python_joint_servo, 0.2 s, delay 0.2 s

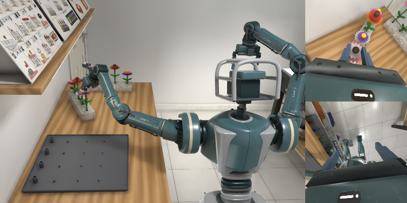R joints 160 15 -131 67 -26 108 -143, 395 -132 397, 0 0 -100, 0 -100 0, 110. L joints 88 63 -48 48 -136 74 19, 554 724 208, 52 50 -70, 70 -72 1, 31. Torso joints 299. Base. Camera -1011 464 899, 89 -8 -45, -7 -100 4
right.servo_j([2.786, 0.261, -2.279, 1.169, -0.459, 1.891, -2.490])
right.gripper.move(0.110)
left.servo_j([1.532, 1.096, -0.830, 0.833, -2.372, 1.300, 0.339])
left.gripper.move(0.031)
torso.move(0.299)
base.move(0.000, 0.000, 0.000)

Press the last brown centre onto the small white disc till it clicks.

left.servo_j([1.509, 1.221, -0.807, 1.140, -2.329, 1.478, 0.457])
left.gripper.move(0.045)
